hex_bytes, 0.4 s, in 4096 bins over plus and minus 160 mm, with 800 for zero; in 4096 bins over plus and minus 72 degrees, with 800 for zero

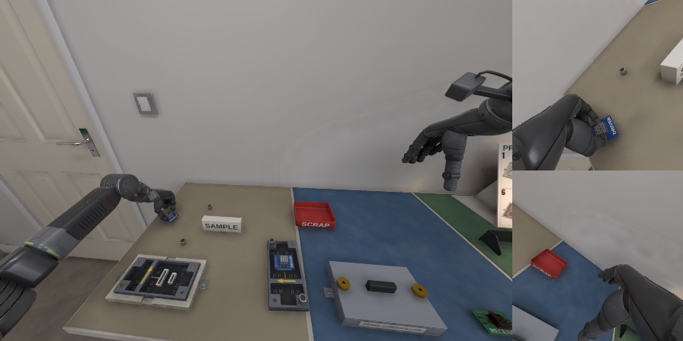R 369 188 333, 0 100 0, 10 0 100, 96, tips 15 -12 123, 21 106 124, 4 106 125, -13 107 122, -28 104 102. L -350 474 517, -1 100 0, -37 -1 -93, 7, tips 15 -30 124, 16 -61 125, 6 -44 71, -9 -40 63, -21 -39 56. Base. Camera 498, -1 48 88, 100 1 0

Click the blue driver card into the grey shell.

80080080080080080000080080080080080080080080080080080080080080080080280378D800800800FFF8047E47F87FF81C7F88017FE7DC7FF7FF7D27FC7F97E1800800800
